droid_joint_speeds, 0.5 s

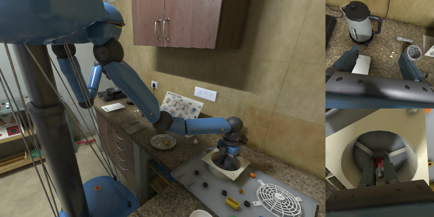R joints 55 31 66 0 -97 148, 389 -657 782, 0 0 -100, -38 -92 0, 22. L joints 28 10 134 27 -104 158, 513 339 1021, 70 -12 -71, -16 -99 0, 94. Torso joints 630. Base. Camera -283 -775 1326, 73 57 -39, 63 -78 3

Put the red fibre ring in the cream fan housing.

[0.00, -0.01, 0.10, 0.00, -0.09, 0.00, 0.60, 0.01, 0.00, 0.00, 0.01, 0.00, 0.00, 0.00, 0.000, 0.000, 0.000, 0.000]
